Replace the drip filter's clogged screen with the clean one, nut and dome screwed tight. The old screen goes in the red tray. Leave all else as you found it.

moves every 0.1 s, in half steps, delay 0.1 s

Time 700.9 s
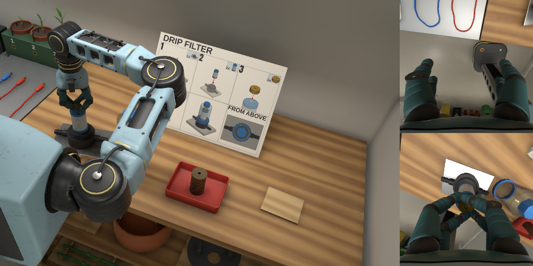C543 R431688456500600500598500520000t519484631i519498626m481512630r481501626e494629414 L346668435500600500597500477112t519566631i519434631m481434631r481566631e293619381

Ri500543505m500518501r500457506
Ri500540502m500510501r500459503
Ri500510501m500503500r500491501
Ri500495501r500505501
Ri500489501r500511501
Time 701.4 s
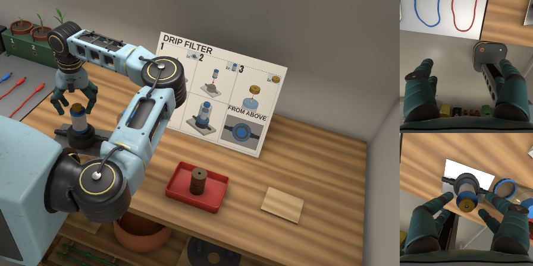C543 R431687456500600500598500519056t519470631i519542630m481531631r481459630e495629414 L346668435500600500597500477112t519566631i519434631m481434631r481566631e293619381

Ri500492500m500499500
hold
hold
hold
R501494498i500499500e498492499
R503486497502496499500
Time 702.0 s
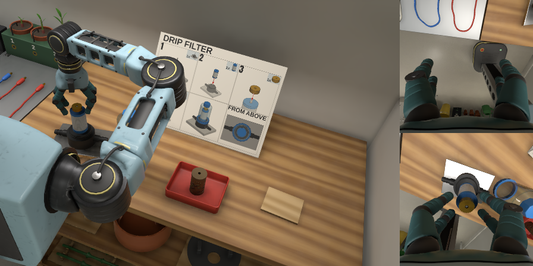C543 R431688456500600500598500519045t519470631i519531631m481530631r481469631e495629414 L346668435500600500597500477112t519566631i519434631m481434631r481566631e293619381

R505474496502484499500
R512464499500466500500
R520458498500440500500
R531458500500412500500
R539460499500386500500e526496489
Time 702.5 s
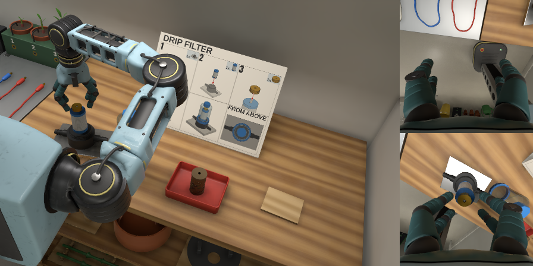C543 R432682456500600500592500539044t519470631i519530631m481530631r481469631e495626413 L346668435500600500597500477112t519566631i519434631m481434631r481566631e293619381

R544466500500368500500e528500488
R548472501500358500500e530502487
R550478500500352500500e532506487
R552484500500352500500
R552490500499350498500
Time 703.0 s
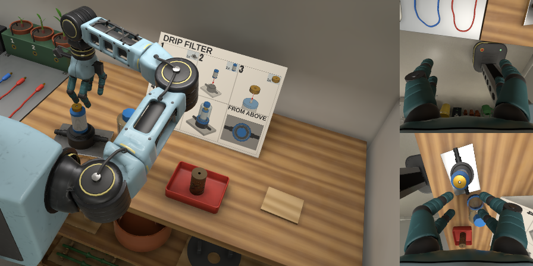C543 R440676457499600500536500593044t519470631i519530631m481530631r481469631e501626410 L346668435500600500597500477112t519566631i519434631m481434631r481566631e293619381

R554494501499350498500
R554496501499350498500e528514488
R554500501499350498500e529514486
R554502501500350500500e531512483
R554504499500350500500
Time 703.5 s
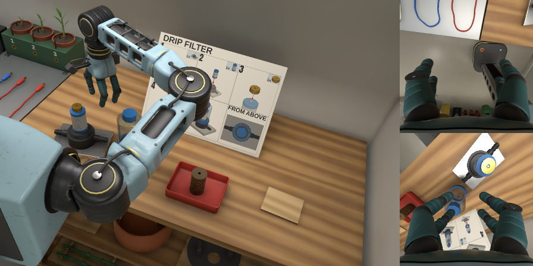C543 R450675457500600500440500580044t519470631i519530631m481530631r481469631e508630407 L346668435500600500597500477112t519566631i519434631m481434631r481566631e293619381

R554508499500350500500
R552512500499350498500
R552518500499352498500e525516485
R548518501499358498500
R544518500502370499500
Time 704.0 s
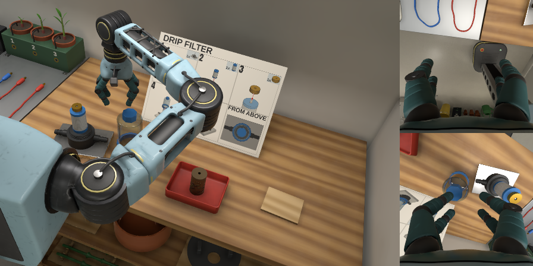C543 R461677457500600499402500481044t519470631i519530631m481530631r481469631e514633404 L346668435500600500597500477112t519566631i519434631m481434631r481566631e293619381

R537514500502392499500
R527510499502418499500
R518506499499448498500
R510504497499472498500
hold
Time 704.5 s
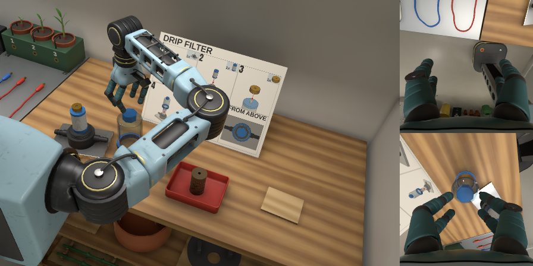C543 R467680458500600500432500427044t519470631i519530631m481530631r481469631e518636401 L346668435500600500597500477112t519566631i519434631m481434631r481566631e293619381

R501500498
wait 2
R501506498
R503516497m500499500r500501500
R505532496t500506499i500491499m500491498r500510498
R506544498t500503500i500497500m500497500r500503500
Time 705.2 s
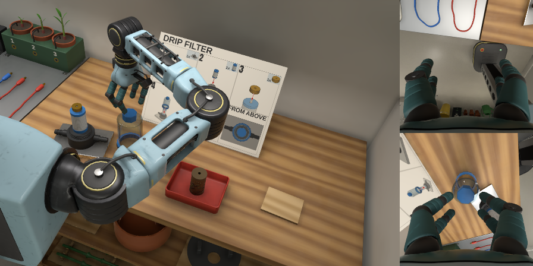C543 R468681458501600500434500425044t519470631i519530631m481530631r481470631e518636401 L346668435500600500597500477112t519566631i519434631m481434631r481566631e293619381

R504552499t500509498i500488497m500488497r500513497
R504550499t500499500i500501500m500502500r500498500e505516496
R501542498m500503501
R501528498
R501516498i500503501r500497501
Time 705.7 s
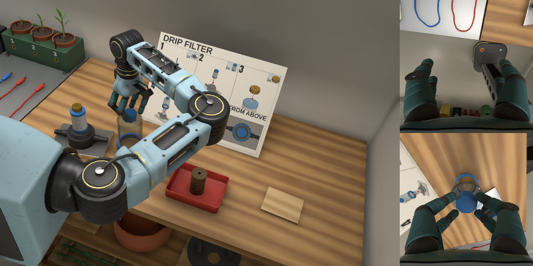C543 R468690458501600499434500425034t519474630i519524630m481525630r481476630e519640401 L346668435500600500597500477112t519566631i519434631m481434631r481566631e293619381

Rm500501500
hold
Rt500504500i500496500m500495500r500505500
hold
Rt500504500i500495500m500495500r500505500
